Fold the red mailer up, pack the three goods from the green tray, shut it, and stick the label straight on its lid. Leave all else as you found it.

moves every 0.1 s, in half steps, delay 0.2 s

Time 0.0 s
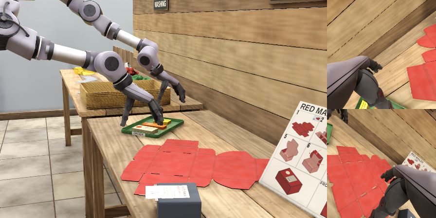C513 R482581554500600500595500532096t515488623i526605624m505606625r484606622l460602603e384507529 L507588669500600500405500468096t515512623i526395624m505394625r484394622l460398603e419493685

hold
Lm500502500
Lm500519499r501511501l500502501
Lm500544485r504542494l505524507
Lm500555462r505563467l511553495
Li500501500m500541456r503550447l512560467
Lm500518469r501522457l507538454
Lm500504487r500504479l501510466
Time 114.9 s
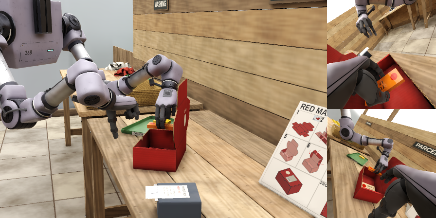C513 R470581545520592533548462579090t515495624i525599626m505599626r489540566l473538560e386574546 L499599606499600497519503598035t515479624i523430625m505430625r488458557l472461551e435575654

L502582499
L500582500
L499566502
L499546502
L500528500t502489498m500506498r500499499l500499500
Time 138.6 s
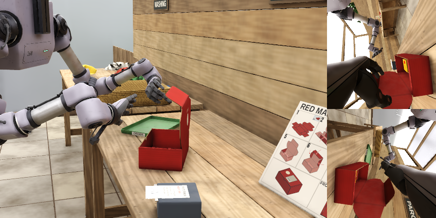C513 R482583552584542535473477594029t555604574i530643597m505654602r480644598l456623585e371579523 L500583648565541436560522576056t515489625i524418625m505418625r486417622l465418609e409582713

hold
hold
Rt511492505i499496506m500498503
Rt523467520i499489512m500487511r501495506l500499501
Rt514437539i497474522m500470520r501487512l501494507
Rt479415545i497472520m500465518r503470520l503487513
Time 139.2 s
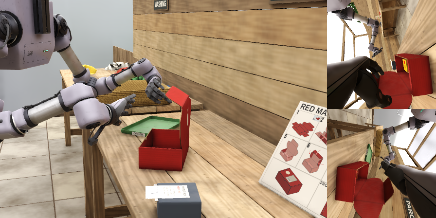C513 R481582551584542534473478594030t558603575i530642598m505653602r480644598l456623585e370578521 L500583648565541437560522577056t515489625i524418625m505418625r486417622l465418609e409582713

Rt441415530m500468511r503475516l503485513
Rt449447513i498486507m500481505r502483509
Rt471470498r501488504
Rt487489497m500497500l501496503
R502500501t493500499i500497501m500497499r501493502l501495503
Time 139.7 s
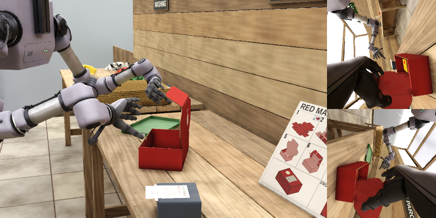C513 R481583551584542534473478594096t528499626i526610622m505609625r483615619l459607600e370578521 L500583648565541437560522577056t515489625i524418625m505418625r486417622l465418609e409582713

R510504501501498498500t495507501i499495502m500494500r501493501l501493504 L507504498
R518506503t498510501i499492501m500492500r501491500l502493504 L514508494
R528508505501496498500t500511500i499490500m500490500r501490500l502493504 L521508491499502498500
R532512505499494498500t500511500i499490500m500490500r501490500l501494503 L525510490
R536512506499496498500t500510500i499490500m500489500r501490500l501493503 L527512491501502496500
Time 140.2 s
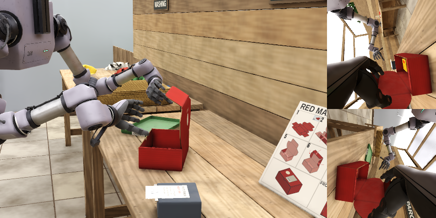C513 R483583551584541535472478593090t515496625i525601626m505601625r484601622l461599605e373579523 L502584647565541437560522577056t515489625i524418625m505418625r486417622l465418609e410583711

R536512506499496498500t500505500i499490500m500489500r501489500l502492502 L526512488
R534512505499496498500t500505500i500496500m500495500r500495500l502491502 L525512490501502498500
R534514505501496498500i500496500m500495500r500495500l501497501 L525512490499502498500
R536512506501496498500t500503500i500498500m500499500l501497500 L525512490499502498500
R534512505499494498500t501515499i499491500m500496500 L526512488
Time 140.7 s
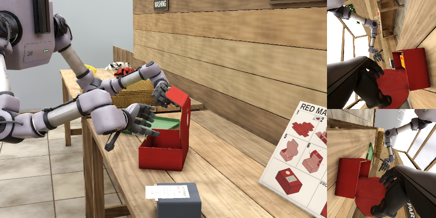C513 R492586553584539539467479592061t515509625i524585625m505585625r486585622l464586609e384580530 L509587644565539435563521575056t515489625i524418625m505418625r486417622l465418609e416582705

R534512505499494498500t500501500i500498500m500498500l500498500 L528512489501502498500
R536512506499496498500m500499500 L525512490501502496500
R536514506499496498500t499493500 L525512490
R536512504501496498500l500499500 L527512491499500498500
R539508502 L534508489
